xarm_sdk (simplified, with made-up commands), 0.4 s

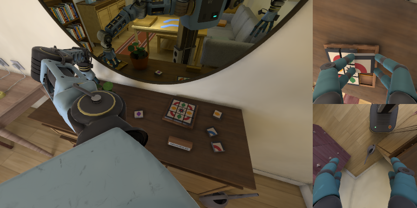R 364 -302 231, 0 0 -100, 0 100 0, 112, tips 19 -66 131, 19 66 131, -19 66 131, -19 -66 131. L 47 785 57, -17 3 -98, 82 -54 -16, 42, tips 19 29 131, 19 -29 131, -19 -29 131, -19 29 131. Base. Head 58 50. Camera 92 67 589, 34 54 -77, 85 -53 0
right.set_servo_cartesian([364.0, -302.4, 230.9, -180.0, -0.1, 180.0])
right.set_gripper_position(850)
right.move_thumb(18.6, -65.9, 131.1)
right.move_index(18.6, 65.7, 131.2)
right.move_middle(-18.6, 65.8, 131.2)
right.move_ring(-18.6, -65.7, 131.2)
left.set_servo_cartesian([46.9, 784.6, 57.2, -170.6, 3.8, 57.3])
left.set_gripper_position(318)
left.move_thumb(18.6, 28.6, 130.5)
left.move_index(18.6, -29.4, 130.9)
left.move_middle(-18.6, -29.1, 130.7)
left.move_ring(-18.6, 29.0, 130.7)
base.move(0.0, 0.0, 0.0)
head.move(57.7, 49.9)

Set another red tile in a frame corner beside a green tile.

right.set_servo_cartesian([364.1, -302.6, 230.8, -180.0, -0.1, 180.0])
right.move_thumb(18.6, -65.8, 131.2)
right.move_middle(-18.6, 65.7, 131.2)
left.set_servo_cartesian([46.2, 783.5, 39.8, -170.6, 3.8, 57.3])
left.set_gripper_position(208)
left.move_thumb(18.6, 18.3, 128.2)
left.move_index(18.6, -12.5, 126.4)
left.move_middle(-18.6, -12.6, 126.7)
left.move_ring(-18.6, 12.9, 127.0)
base.move(-0.1, 0.0, 0.0)
head.move(57.5, 49.9)
